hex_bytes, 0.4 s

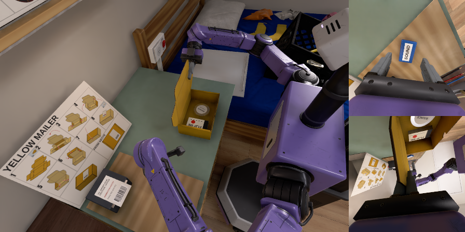R 5 560 642, -27 47 -84, 95 -1 -31, 7. L -113 669 221, 0 100 0, 28 0 -96, 78. Base. Camera 751, -8 80 60, 100 10 0

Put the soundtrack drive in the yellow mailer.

800800800800800800FFF80A80699C8008008002B9800800800
